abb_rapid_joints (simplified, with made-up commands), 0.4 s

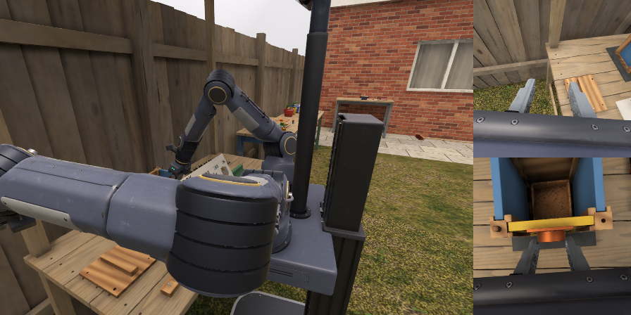R joints -48 61 -56 107 66 20 141, 534 -151 161, 40 -5 -92, -11 -99 1, 39. L joints 93 47 94 93 139 -47 -34, 514 436 367, 69 -33 -64, -42 -91 0, 49. Torso joints 581. Base. Camera -14 676 641, 27 -90 -35, -96 -29 0
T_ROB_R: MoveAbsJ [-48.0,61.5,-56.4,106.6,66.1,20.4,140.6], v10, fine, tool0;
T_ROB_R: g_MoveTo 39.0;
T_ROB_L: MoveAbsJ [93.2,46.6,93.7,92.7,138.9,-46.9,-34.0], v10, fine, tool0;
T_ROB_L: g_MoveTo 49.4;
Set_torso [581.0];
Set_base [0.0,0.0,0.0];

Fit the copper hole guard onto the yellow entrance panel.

T_ROB_R: MoveAbsJ [-43.8,61.9,-51.0,106.4,69.5,15.7,136.2], v60, fine, tool0;
T_ROB_R: g_MoveTo 29.1;
Set_base [-0.1,0.1,0.0];
